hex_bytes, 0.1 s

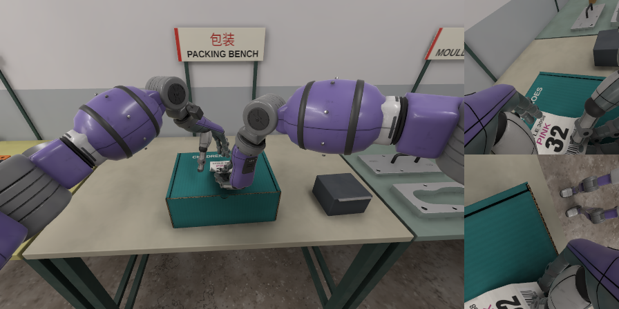R -17 335 420, -57 56 61, 17 80 -57, 0, tips 16 40 124, 20 51 124, 4 50 125, -12 47 121. L -51 319 460, 6 98 -17, -60 -10 -79, 93, tips 15 7 125, 21 -100 126, 4 -101 125, -12 -101 122. Base. Head 0 33. Camera 486, 0 55 84, 100 0 0

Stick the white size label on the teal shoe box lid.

800800800800800800FFF8008008008008008008008008008008008007FE813859800800800084800800800800800800800800800800800800800800800800800
